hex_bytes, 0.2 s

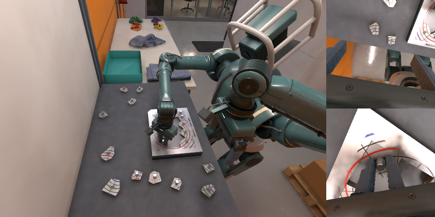R 39 642 467, 0 100 -1, -80 1 60, 19. L 183 369 273, 0 100 0, -13 0 99, 110. Base. Camera 693, 4 68 74, 100 -6 0

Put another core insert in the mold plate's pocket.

800800800800800800C09800800800800800800000800800800
